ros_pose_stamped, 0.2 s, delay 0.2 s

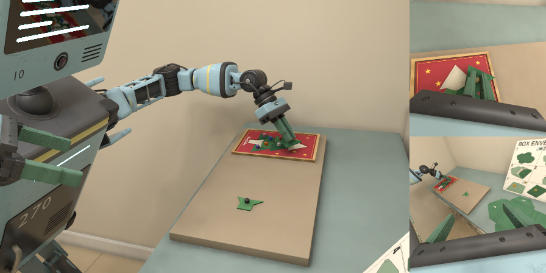R 352 -169 297, 58 64 -50, 73 -68 -3, 110. L 569 520 74, 60 -23 -77, -34 -94 1, 11. Base. Camera 727 -542 522, -35 85 -38, 93 36 -5
right_pose: {position: {x: 0.3516, y: -0.1691, z: 0.2970}, orientation: {x: -0.797, y: -0.337, z: -0.454, w: 0.212}}
right_gripper: {position: 0.1100}
left_pose: {position: {x: 0.5689, y: 0.5199, z: 0.0742}, orientation: {x: 0.925, y: -0.163, z: 0.336, w: 0.063}}
left_gripper: {position: 0.0109}
base: {forward: 0.0000, left: 0.0000, turn_left: 0.000}

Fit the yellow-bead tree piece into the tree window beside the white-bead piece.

right_pose: {position: {x: 0.3517, y: -0.1691, z: 0.2970}, orientation: {x: -0.797, y: -0.337, z: -0.454, w: 0.212}}
left_pose: {position: {x: 0.5800, y: 0.5590, z: 0.0664}, orientation: {x: 0.895, y: -0.289, z: 0.323, w: 0.107}}
left_gripper: {position: 0.0001}
base: {forward: -0.0002, left: 0.0002, turn_left: 0.000}
